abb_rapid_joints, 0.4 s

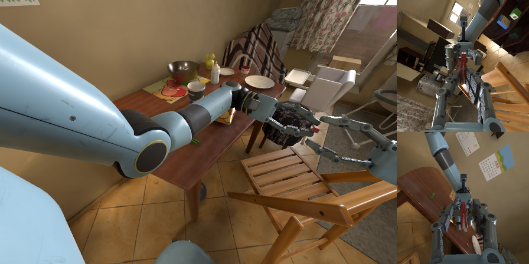R joints 16 -1 77 90 -90 32, 463 -5 251, 0 100 1, 49 -1 87, 43. L joints 24 -1 64 89 -90 26, 497 4 233, -1 -100 0, -49 0 -87, 14. Torso joints 533. Camera 134 53 464, 54 46 -71, 65 -76 0
T_ROB_R: MoveAbsJ [16.3,-0.8,77.5,89.8,-89.9,32.4], vmax, fine, tool0;
T_ROB_R: g_MoveTo 43.3;
T_ROB_L: MoveAbsJ [23.6,-0.9,64.0,89.2,-90.2,26.2], vmax, fine, tool0;
T_ROB_L: g_MoveTo 14.0;
Set_torso [532.8];

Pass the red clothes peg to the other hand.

T_ROB_R: MoveAbsJ [16.3,-1.6,77.6,89.0,-89.7,32.5], vmax, fine, tool0;
T_ROB_L: g_MoveTo 0.3;
